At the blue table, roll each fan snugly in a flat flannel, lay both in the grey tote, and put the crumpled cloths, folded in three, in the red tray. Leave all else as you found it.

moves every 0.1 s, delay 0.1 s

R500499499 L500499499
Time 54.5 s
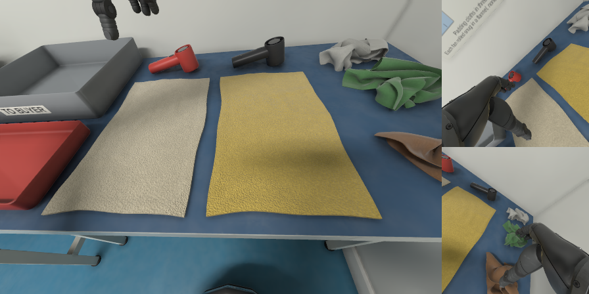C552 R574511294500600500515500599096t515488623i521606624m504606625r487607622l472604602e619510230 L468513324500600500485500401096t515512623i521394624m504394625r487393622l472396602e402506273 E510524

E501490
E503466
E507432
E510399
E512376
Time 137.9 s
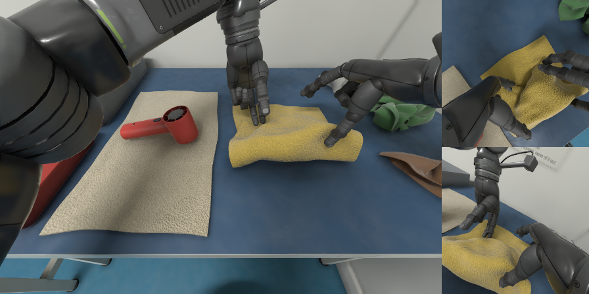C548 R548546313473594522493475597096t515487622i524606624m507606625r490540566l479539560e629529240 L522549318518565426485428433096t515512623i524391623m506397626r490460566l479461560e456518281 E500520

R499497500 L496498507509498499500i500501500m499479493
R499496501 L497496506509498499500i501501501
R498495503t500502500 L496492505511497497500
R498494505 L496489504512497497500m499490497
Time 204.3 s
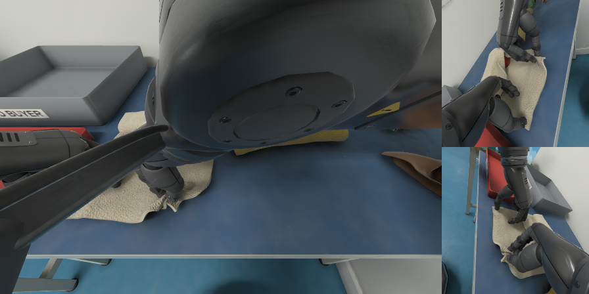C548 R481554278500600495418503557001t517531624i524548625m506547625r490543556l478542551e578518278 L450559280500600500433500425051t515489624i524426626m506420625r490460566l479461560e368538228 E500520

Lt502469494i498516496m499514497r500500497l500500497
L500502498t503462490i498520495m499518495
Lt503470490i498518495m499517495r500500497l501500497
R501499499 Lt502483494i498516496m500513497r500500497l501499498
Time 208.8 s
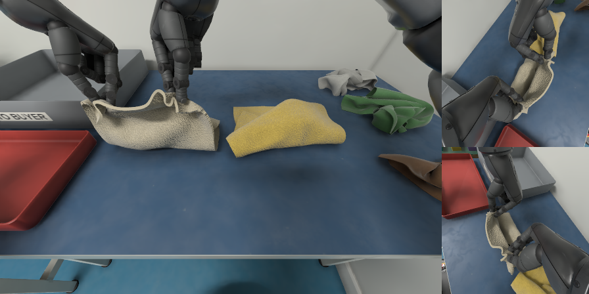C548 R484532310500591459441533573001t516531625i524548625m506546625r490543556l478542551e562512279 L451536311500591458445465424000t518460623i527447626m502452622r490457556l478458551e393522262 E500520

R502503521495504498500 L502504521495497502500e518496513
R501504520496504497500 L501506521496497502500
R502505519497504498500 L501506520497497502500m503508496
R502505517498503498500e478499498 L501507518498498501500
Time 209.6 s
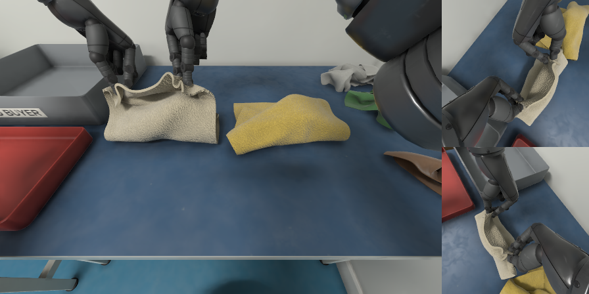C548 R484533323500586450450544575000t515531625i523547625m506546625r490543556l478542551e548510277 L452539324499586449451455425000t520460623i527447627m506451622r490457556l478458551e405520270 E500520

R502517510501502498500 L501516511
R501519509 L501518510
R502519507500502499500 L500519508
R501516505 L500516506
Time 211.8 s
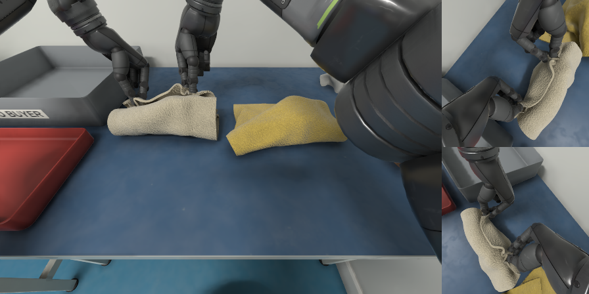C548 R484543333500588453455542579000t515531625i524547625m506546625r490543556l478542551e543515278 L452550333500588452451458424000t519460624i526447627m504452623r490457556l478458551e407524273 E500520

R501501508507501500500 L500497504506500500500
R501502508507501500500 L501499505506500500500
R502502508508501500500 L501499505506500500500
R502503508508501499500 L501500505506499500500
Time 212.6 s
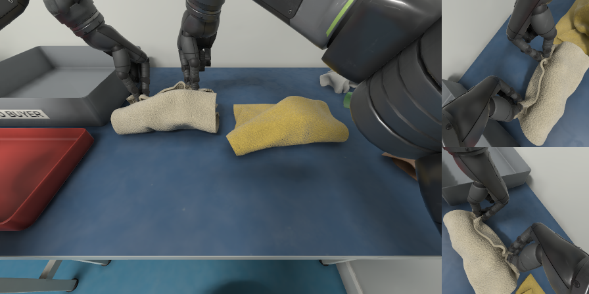C548 R484545341500596471458527587000t515532625i524547625m506546625r490543556l478542551e547515279 L452551338501594466451470418000t519459623i526446627m504452623r490457556l478458551e404525271 E500520

R501506506507501500500 L501502505506499501500
R501506506507502500500 L500503506506499500500
R501507506508502500500 L501503505507499500500
R501507506508502500500 L501503505507499500500
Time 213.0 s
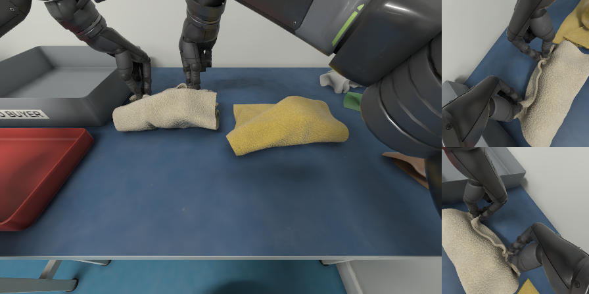C548 R484548344500598480460519590000t515532625i524547625m506546625r490543556l478542551e550515279 L452552341500596474453477415000t519459623i526446627m504452623r490457556l478458551e402526270 E500520

R501507505507501500500 L501502505507499500500
R501506504506501500500 L501502504505500500500
R500505502505501500500 L500502502504500500500
R501502501
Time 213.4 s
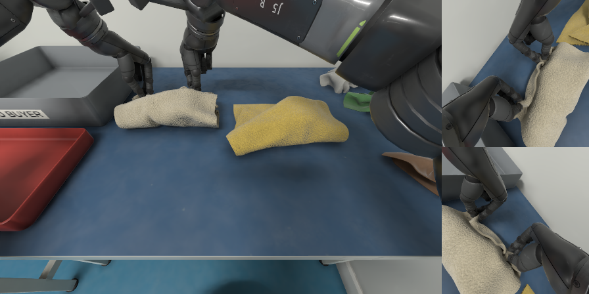C548 R484551347500599488462511592000t515532625i524548625m506546625r490543556l478542551e553516280 L452553343500598481453484413000t519459623i526446627m504452623r490457556l478458551e400527269 E500520

hold
R501499499 L501499499
hold
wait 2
R501499499t504536484 L501499500t501469484
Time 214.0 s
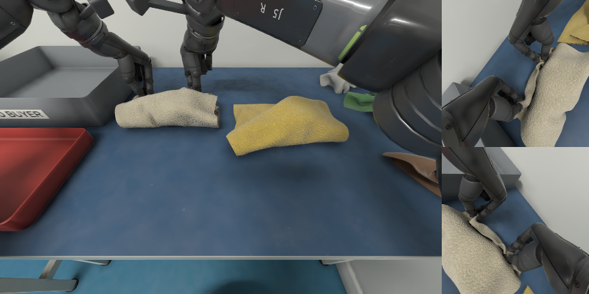C548 R484551347500599490462509592000t515532625i524548625m506546625r490543556l478542551e554516280 L451554344500598482453485413000t519459623i526446627m504452623r490457556l478458551e400528269 E500520

R501499500t503526490i497492496m499494494r500499502l500499501 L501499501501500501500t499480491i495515494m502504497r500501502l500501501e502498500
R501500502501501500500t501506497i501512501m500512499r500499504l501499503 L502500502502500501500t497502498i498497498m503488501r500502506l501501503
R501500503502501500500t500491499i501520501m500520500r500497507l501497506 L502499503503500500500t496518501i498487499m501478502l501503506
R500500504503501500500t500486500i500520500m500523500r500498507l501498507 L502499504503500500500t496521501i496486498m501477502l501502507
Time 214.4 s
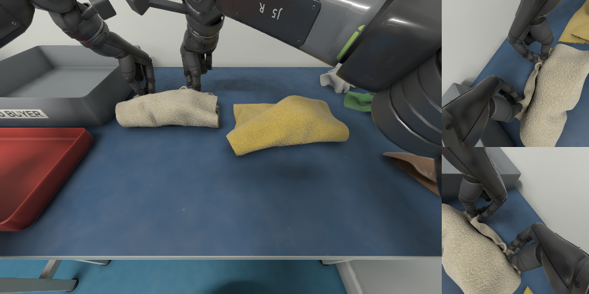C548 R484551348500600490463509592004t515535623i524555626m506554624r490542559l478541553e554516280 L452554345500599484454486413001t518460622i526443627m506446623r490459559l479459553e400527269 E500520

R500499505503501500500t500484502i499518499m500517501r500499505 L501499505503500500500t497520501i498483498m501484501r500500502
R500499505503502500500t500491501i499508499m500508500 L502499505503500500500t499508501i499491500m501495501r500500502
R501499505503502500500i500502500m500501501r500500502l500500501 L502499505503500500500t500501500i500497500r500500502
R501499505503501500500t500497500m500499500 L502499505503500500500m500502500r500500502l500500501
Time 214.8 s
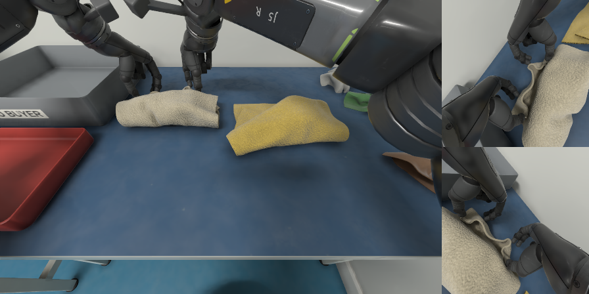C548 R484551351500600494464505593038t515521624i524574625m506573625r490540565l479539559e553516280 L452554347500599488454489412040t514481624i523426625m507426625r490459563l479461559e400527269 E500520

R501499505503501500500 L502498505503499500500r500500502
R500499506504502500500t500501500i500499500 L502498506503499500500
R500498507505502500500t500502500 L502497507503499501500r500500502
R500496508505502500500 L502496507504498501500
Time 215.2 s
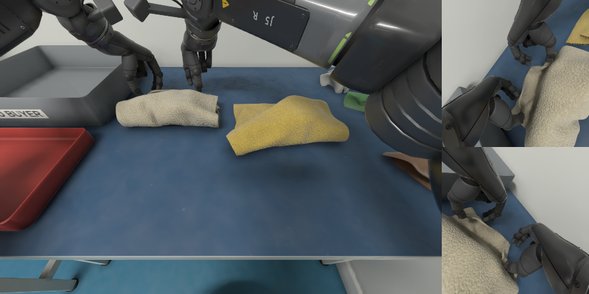C548 R484551353500600499466501594038t515519624i524573626m506572625r490540566l478539559e552516280 L452554350500600491454492411036t515479624i523428625m507428625r490459565l479461560e401528269 E500520

R500496507505501500500 L502495507504498500500t500498500m500502500
R500496505504501500500t500501500 L503494506504498500500t501493499i500502500m500504499r500500498l500500498
R501495503503502500500 L503493505503498500500t501488498i500505499m500506498r500500497l501500497
R502492501502502501500 L504491503t500502500i501500500m500498500r500501500l501500500
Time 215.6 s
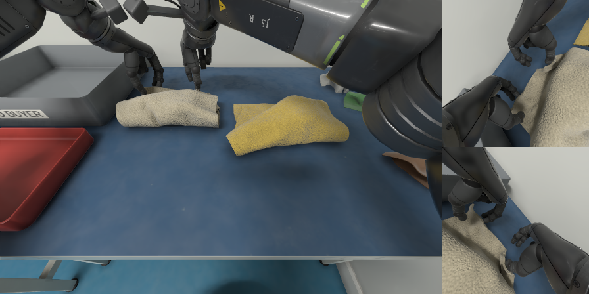C548 R483550357500600504468496595037t515521624i524572626m506572625r490540566l478539559e551516280 L453552353500600496457496410030t515475623i523429625m507430625r490459565l479461559e402527270 E500520

R504489499 L504488502502499500500t499506501r500500502l500500501
R506485498501501500500 L504484501502499500500i500497501
R507481498501502500500 L504480501502498500500t500503501l500500501
R508478498 L505477501
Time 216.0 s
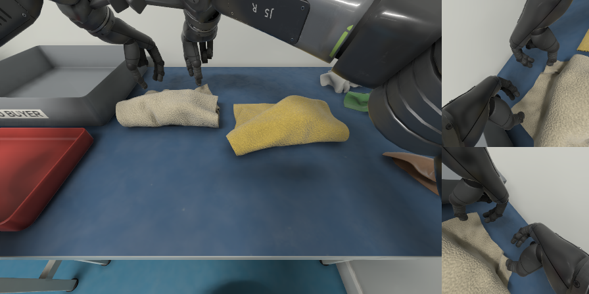C548 R485546357500600506470494595036t515521624i524572626m506572625r490540566l478539559e551514279 L454548354500600499458499409035t515478624i524428625m507428625r490460566l479461559e403525271 E500520

R509477497 L505476500501499501500
R510479498501501500500 L505478500501499501500e512488503
R508482498 L504482499501499500500e509490502
R505490498500501500500 L503489499
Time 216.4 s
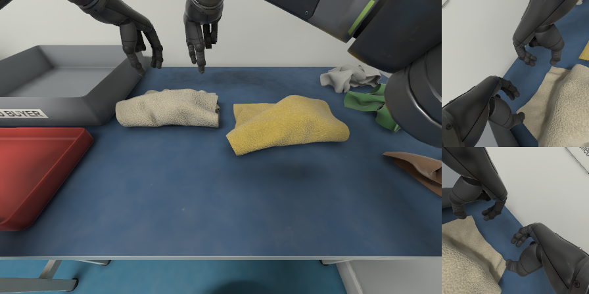C548 R488538356500600507471493596036t515521624i524572626m506572625r490540566l478539559e552511278 L456539355499600500460500409036t515479624i523428625m507428625r490459566l479461560e407521271 E500520

hold
hold
hold
hold
R509497496499500501500t500494500i500506500m500506500 L507496497500499500500t500505500i500495500m500495500
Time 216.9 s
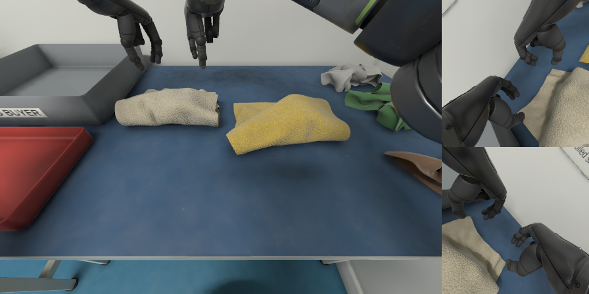C548 R488536356500600507472494596036t515521624i524572626m506572625r490540566l478539559e552509277 L456537354500600500460500408036t515479624i523428625m507428625r490459566l479461560e408519271 E500520

R519494493498501502500t500489500i500511500m500512500 L515494494500499499500t500511500i500489500m500489500
R531490490497502504500t500484500i500516500m500516500 L526491491499498497500t500511500i500489500m500489500
R539488487497503504500t500482500i500517500m500517500e538493495 L532490488499497496500
R542488486496504505500t500482500i500517500m500517500 L535490487498497496500
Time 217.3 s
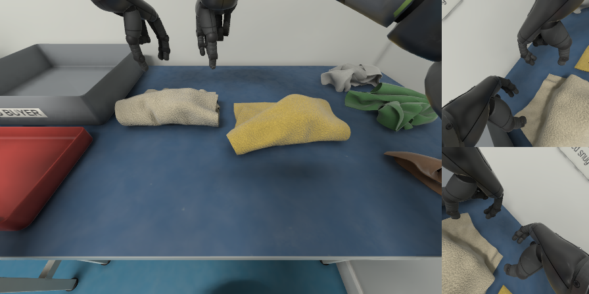C548 R496534354497600504474495596063t515508624i524586626m506586625r490540566l478539559e559508277 L462535352503600499462500408056t515489625i523417625m507417625r490459566l479461560e409518271 E500520

R541488485496504505500t500482498i500514499m500517500 L534490486498497496500
R539491484496503505500m500512500 L534492486498497496500t500501500
R537492484497503504500t500494499i500506499 L533493486499496496500
R535493484497503504500 L533494485499497496500e512493502
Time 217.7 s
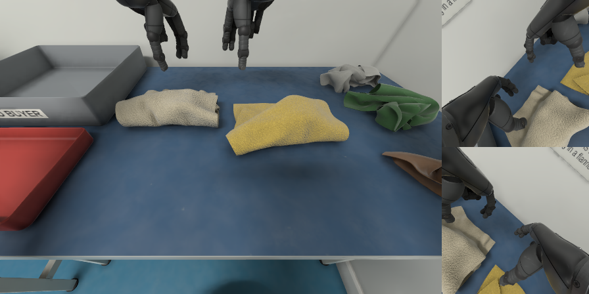C548 R511531348491600500479498598096t515489623i524603625m506605625r490540566l478539559e575507274 L475533348508600497466500406060t515490625i523416625m507416625r490459566l479461560e413516273 E500520

R533494483498503504500 L532495484499497496500
R531497483498502503500 L531497484498497496500
R528498483499502503500 L531498485499497496500
R526500483499502503500 L530499484499497496500
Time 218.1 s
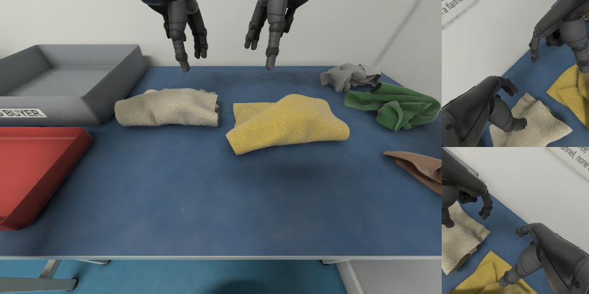C548 R523529342486599498482499598096t515488623i524606624m506606625r490540566l478539559e588507269 L488531342513599496470500405060t515491625i523416625m507416625r490459566l479461560e417513273 E500520

R526500482499503503500 L529500483499497496500
R525500481499503503500 L528500483499497496500
R524500481500503503500e526505484 L528500483499497496500
R523501481500502503500e526506483 L528501482499496496500
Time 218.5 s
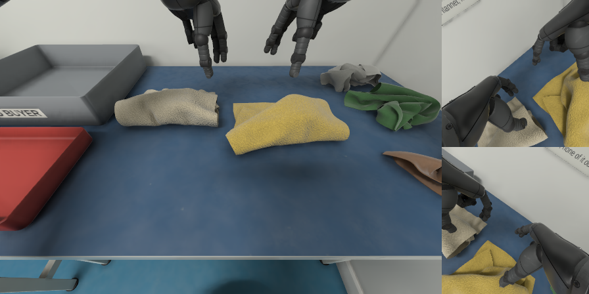C548 R533529336481598498486500599096t515488623i524606624m506606625r490540566l478539559e600509264 L499532336518598495474500403060t515491625i523416625m507416625r490459566l479461560e421512274 E500520

R522502481501502503500 L527501481499496496500
R520503481501502503500 L527502481499497496500
R519505480501502503500 L525504481499497496500e511497502
R517506480501502503500 L525505480499497497500e511496501
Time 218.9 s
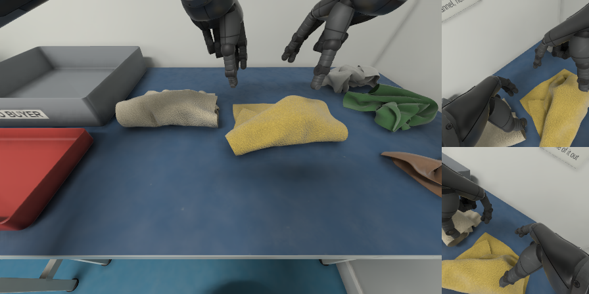C548 R541531329477597500489497599096t515488623i524606624m506606625r490540566l478539559e610512257 L510533330524597495479500402060t515491625i523416625m507416625r490459566l479461560e424512275 E500520

R515506480502502502500 L524505480499497497500e512496501
R511505483502502501500 L520504483500497497500
R508505487501501501500 L514504487
R503501492 L507501493500499498500
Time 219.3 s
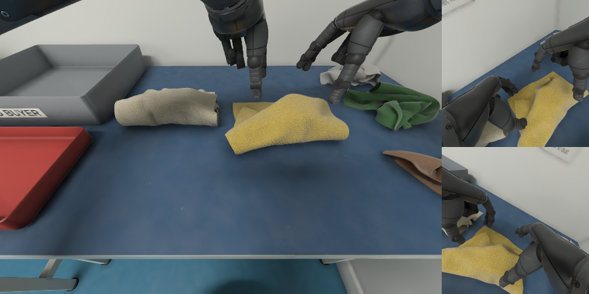C548 R546533322475597503492495600096t515488623i524606624m506606625r490540566l478539559e618516250 L519535323527596496483500401060t515491625i523416625m507416625r490459566l479461560e428509275 E500520

hold
hold
hold
hold
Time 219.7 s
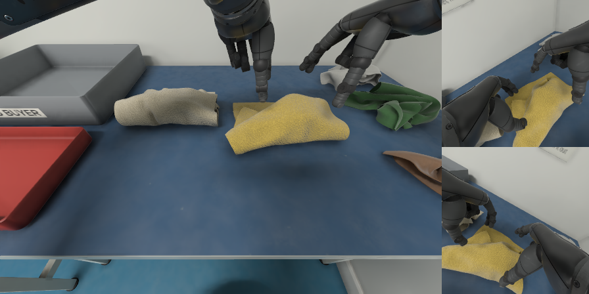C548 R547534321474597503492495600096t515488623i524606624m506606625r490540566l478539559e619517248 L521535322529596495483500401060t515491625i523416625m507416625r490459566l479461560e429509275 E500520

R500499499
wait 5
R498498499 L498498499
hold
R498498500 L498499499
L498499499
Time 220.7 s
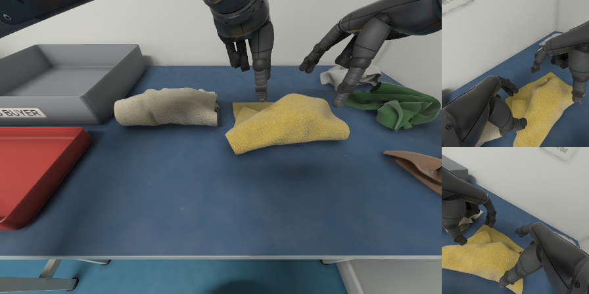C548 R547534321474597503492495600096t515488623i524606624m506606625r490540566l478539559e619517248 L520535322529596495483500401060t515491625i523416625m507416625r490459566l479461560e429509275 E500520

hold
R499499499
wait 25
R499503499500501500500
R499508499
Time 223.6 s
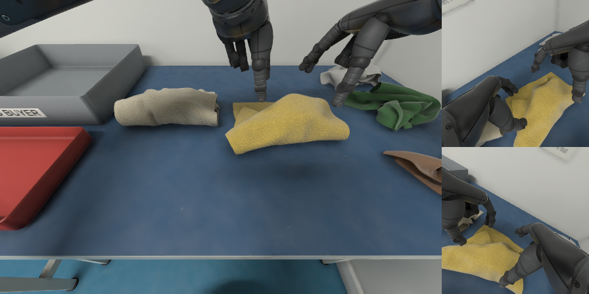C548 R547534321474597503492495600096t515488623i524606624m506606625r490540566l478539559e619517248 L520535322529596495483500401060t515491625i523416625m507416625r490459566l479461560e428509275 E500520

R499514499e503504499
R499517498
R498517498
R498518498
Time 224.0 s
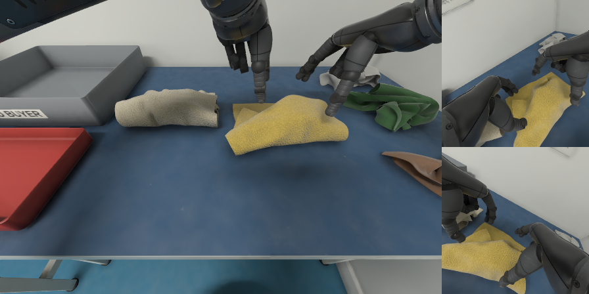C548 R547539321474596503493495600096t515488623i524606624m506606625r490540566l478539559e620519248 L520536322529596495483500401060t515491625i523416625m507416625r490459566l479461560e428510275 E500520

R498517498
R499515497
R499509494
R499505493
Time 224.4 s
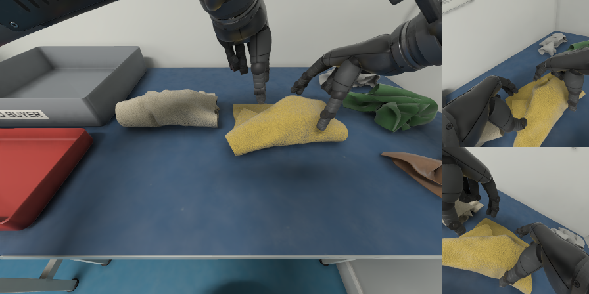C548 R546546321474597503493495600096t515488623i524606624m506606625r490540566l478539559e622522248 L520536322529596495483500401060t515491625i523416625m507416625r490459566l479461560e428510275 E500520

R499501491
R500500490499500500500
R500498489498500500500
R500497488
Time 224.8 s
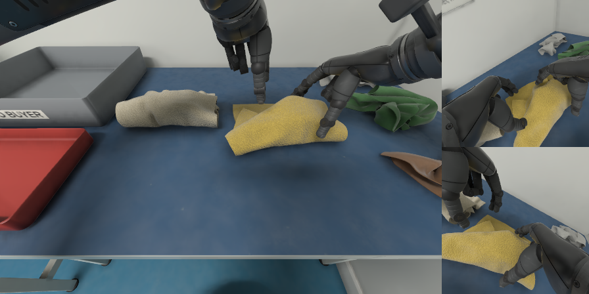C548 R547548318474596503493495600096t515488623i524606624m506606625r490540566l478539559e623523247 L520536322529596495483500401060t515491625i523416625m507416625r490459566l479461560e428510275 E500520

R500494489498500499500
R500491489
R500489490498500500500
R501489490498500500500
